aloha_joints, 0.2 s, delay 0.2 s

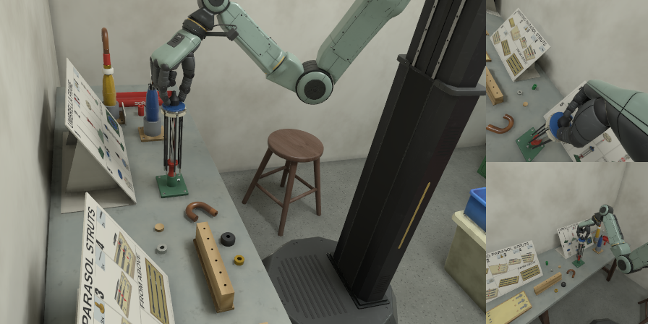R joints 18 19 110 26 -99 -33, 619 -66 292, 0 2 -100, 90 44 1, 14, tips 19 32 149, 21 77 150, 9 54 84, -13 51 75. Torso joints 735. Base. Camera 759 895 757, -29 -78 -55, -96 27 12
[0.312, 0.330, 1.913, 0.450, -1.728, -0.572, 0.12, 0.019, 0.032, 0.149, 0.021, 0.077, 0.150, 0.009, 0.054, 0.084, -0.013, 0.051, 0.075, 0.735, 0.000, 0.000, 0.000]

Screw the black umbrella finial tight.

[0.311, 0.330, 1.914, 0.449, -1.729, -0.571, 0.04, 0.001, 0.040, 0.149, 0.039, 0.070, 0.150, 0.009, 0.054, 0.083, -0.013, 0.051, 0.074, 0.735, 0.000, 0.000, 0.000]
